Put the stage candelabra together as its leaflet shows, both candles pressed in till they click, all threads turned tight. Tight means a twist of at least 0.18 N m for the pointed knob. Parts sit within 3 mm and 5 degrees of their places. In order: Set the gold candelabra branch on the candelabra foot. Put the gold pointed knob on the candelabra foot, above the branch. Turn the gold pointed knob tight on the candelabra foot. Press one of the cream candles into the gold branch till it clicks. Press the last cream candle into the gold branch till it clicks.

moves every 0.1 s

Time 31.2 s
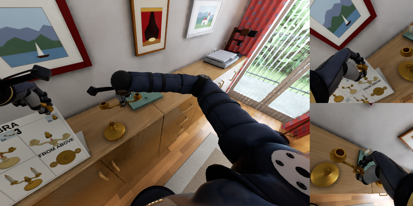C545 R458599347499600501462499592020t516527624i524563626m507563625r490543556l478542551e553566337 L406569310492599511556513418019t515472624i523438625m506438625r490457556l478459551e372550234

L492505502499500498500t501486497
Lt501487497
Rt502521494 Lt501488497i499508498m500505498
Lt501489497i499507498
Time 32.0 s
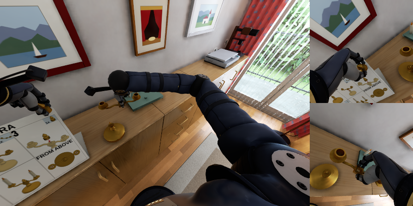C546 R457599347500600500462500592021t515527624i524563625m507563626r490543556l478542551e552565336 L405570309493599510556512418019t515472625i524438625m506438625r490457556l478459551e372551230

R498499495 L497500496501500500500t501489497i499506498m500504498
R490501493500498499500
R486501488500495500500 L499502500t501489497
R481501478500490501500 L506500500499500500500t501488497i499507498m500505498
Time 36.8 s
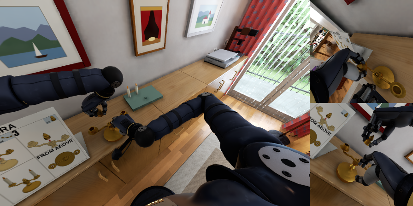C545 R456620319464589529434454559034t515522624i523571626m507571626r490540566l479539560e567586331 L437599328498600501598502518019t515472624i524438625m506438625r490457556l478459551e412538280

R507531496511495512500 L515533507500488498500e506505505
R505527496510495510500 L510530504500493499500e501502501
R504520497508496508500 L504521502e493503497
R503511498505498505500 L502511500
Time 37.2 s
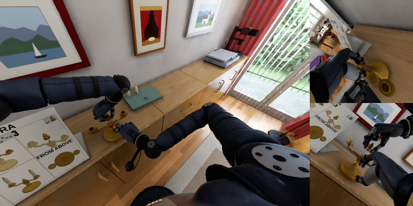C545 R457630318450578538438437547034t515522624i523571626m507571626r490540566l479539560e574596325 L441611330499600500596501529019t515472624i524438625m506438625r490457556l478459551e418539284

R502505499
hold
hold
hold
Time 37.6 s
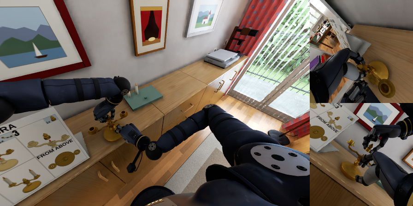C545 R457632318448576539439436546034t515522624i523571626m507571626r490540566l479539560e574597324 L441612330500600500596500529019t515472624i524438625m506438625r490457556l478459551e419540284

Lt502488497m500504499
hold
R503502501 L502500500
L503500501
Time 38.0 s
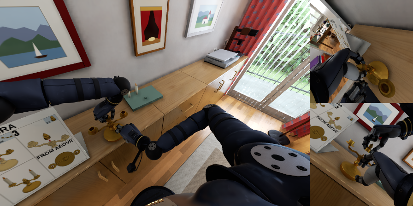C545 R457631318448576539439436546034t515522624i523571626m507571626r490540566l479539560e575596324 L441612330500600500596500529019t515472624i524438625m506438626r490457556l478459551e418540284

L503500501
hold
Lt501489497i499506498
Rt500503500i500496500m500496500
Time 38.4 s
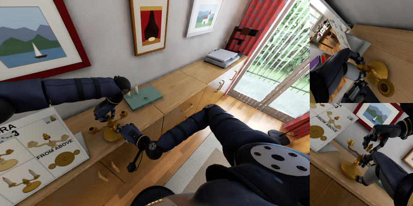C545 R458632318448576539439436546034t515522624i523571626m507571626r490540566l479539560e575596324 L441612330500600500596500529019t515472624i524438625m506438626r490457556l478459551e419540284

Rt500505500i500495500m500494500 L501504500
Rt500505500i500494500m500494500 L501507500499499499500
R499503502t500504500i500494500m500494500 L501510500
R494505506t500504500i500494500m500494500 L501511501498500500500
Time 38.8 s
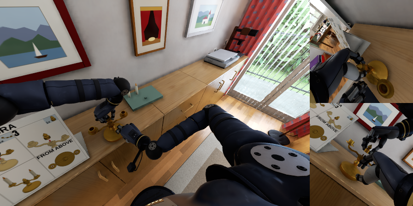C545 R457632319448576539439436546022t515527624i523565626m507565626r490540566l479539560e574597324 L441614331501600499596500530019t515471624i524437625m506438626r490457556l478459551e418541284

R490507508t500504500i500494500m500494500 L501510500
R489508509t500504500i500494500m500494500 L501508500
R491510508t500504500i500495500m500495500 L501507500
R493510505t500505500 L502507500
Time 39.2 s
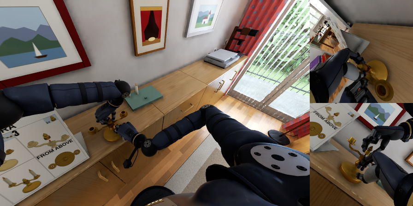C545 R452635322448577538439436546010t515532624i523557626m507557626r490540566l479539560e571598324 L440618331500600498596500529019t515471624i524437625m506438626r490457556l478459551e419544285

R497511503t500505500 L503507500
R501511502t500505500 L503506500
R503511500t500503499i500498499m500498499l500500499e478503501
R503511499t500502500i500499500m500500499l501500500 Lt501489497i498507498m500505498
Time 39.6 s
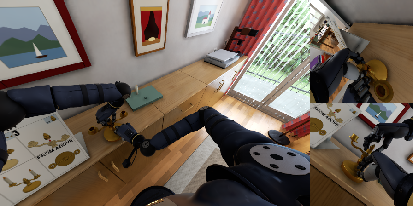C545 R451639323448576539439435546002t515538624i523556625m507555626r490540566l479539559e569599324 L440619331500600498596501529019t515471624i524437625m506438626r490457556l478459551e419545285

R503510500l501500500 L502503500500500499500t501488497
R502511500t500498501i500501500m500501500l500500501 Li498508498m500506498
hold
Rt501493503
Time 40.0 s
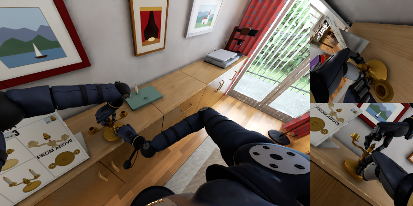C545 R451640323448576539439435546000t514544623i523556625m507556625r490540566l479539560e569600324 L440619331500600499596500529019t515471624i523437625m506438626r490457556l478459551e418545286

Rt501491503 L502503501
Rt501490503
Rt501488503 Lt501491498i499507498m500505498
Rt502487503 L502503501500505500500t500496499i500503499m500502499
Rt502486504 L502503501500512500500t500499500i500501500m500501500
R501508502t502486504 L502503501500529499500i499500500m500501500e475490485
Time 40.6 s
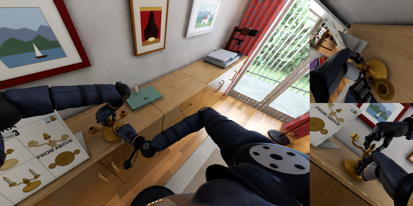C545 R451640323448576539439435546000t514543623i523556625m507556625r490540566l479539560e569600324 L440619331500600499598500522020t515471624i524436626m506437625r490457556l478459551e417544285

Rt502485504 L502503501500545498500t500499500i500501500m500501500
Rt502484504 L501502501500553499500i500501500e460484472
Rt502483504 L501502501500555499500
Rt502482504 L502502501500555499500e453491462
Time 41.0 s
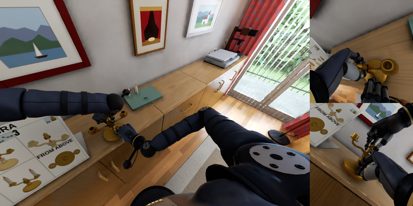C545 R451640323448576539439435545000t515542623i523556625m507556625r490540566l479539560e569600324 L440620331500600498587499451021t515472625i524436626m506437626r490457556l478459551e407537278

Rt502482504 L502502501500555499500i499502499
Rt502481504 L502502501500555499500t500498499e453498454
Rt502481504 L502502501500554499500m501502499
Rt502480504 L502502500500551498500t500497499e465501458
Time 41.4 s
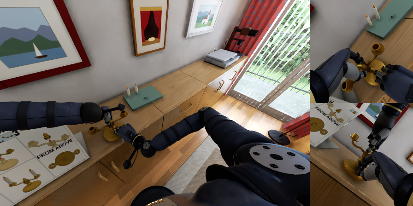C545 R451639323448576539439435545000t515541623i523556625m507556625r490540566l479539560e569600324 L440620331500600498524498403021t515472624i523436625m506436626r490457556l478459551e394535265

R501510501t502479504 L502502500499547498500t500498500r500502507l500502506
L503503499499541498500t500495499i500502499m500505498r500503509l501502508e489487479
Rt502479504 L504503499500532498500t500491498i500504499m499507497r500502505l501501504
Rt502478504 L503502500500525499500t500490497i500505499m499508497r500499498l500499498e490502487
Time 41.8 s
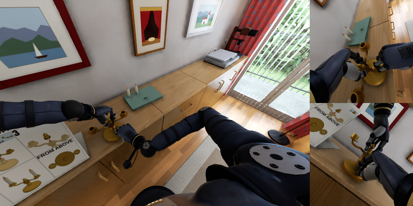C545 R451639323448576539439435545000t515541624i523556625m507556625r490540566l479539560e569600324 L441620331500600497464498407019t516471624i523437625m506436625r490460564l479461558e390530258

L503501501500522499500t500492498i500503500m500506498r500500497l501500498e483521486
Rt501477503 L503501501500522499500t499493499i500501500m500505499r500500497l500500498e477538484
L502501501500525499500r500500497l500499498
Rt501477503 L501501501500529499500l500499498
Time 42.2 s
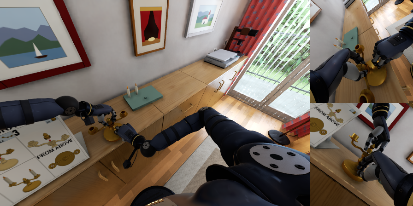C545 R451639323448576539440435545001t515539623i523556625m507556625r490540566l479539560e569600324 L440620331500600498434498424019t517472625i524438625m506437626r490459559l479460554e386538256

L501501501500531499500t498493498m500503498l500499498
Rt502477504 L501501501500535499500t497496499i500500499m500502499r499499499
L501501501500544499500t497497499r500499501l500500501e505537512
L502501501500552498500r500500502
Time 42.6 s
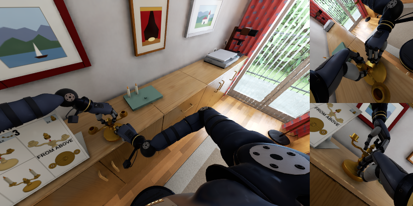C545 R451639324448576539440434545002t515539623i523556625m507556625r490540566l479539560e569600324 L440620331499600498405499469020t517471625i524436625m506436626r490458558l478459553e386552260

L502501501500555498500t496496499r500500503l501501502e524525531
L502501501499556499500t497493498i499502500m500504498r500500501
Rt502478504 L503500501499556499500t497492498i499503500m500505498r500499499l500500499e539512538
L503501500499556499500t499492498i499504499r500499497
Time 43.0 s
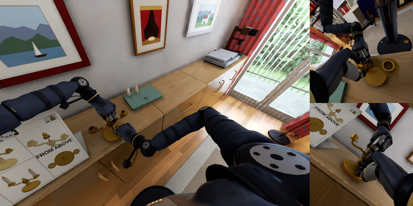C545 R451638323448576539440434545002t516539623i523556625m507556625r490540566l479539560e569600324 L440619331501600499412501547019t515471624i523435625m506438625r490458560l479460554e400557274

L502501499499556499500i500505499m500503499l500499498e541504529
L501501499499549500500r500499498l500499498
Rt501478504 L501500499499528501500t500494498
L501501499499510501500t500495499i499504499m500502499
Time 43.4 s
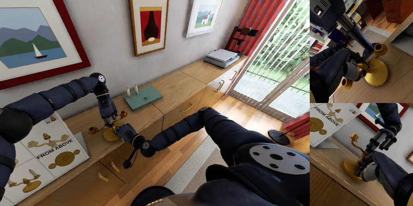C545 R450639323447576539440434545001t516539623i523556625m507556625r490540566l479539560e569600323 L440620331501600499458501591019t515470624i524435625m506438625r490457557l478459552e413558284

L500501499499502501500l500500501
Rt501478504 Li499505499m500501500r500501501
Rt501479504 Lt500496499i500503499
L501499499501497500500t500499500i500501500m500501500r500500499l500500499
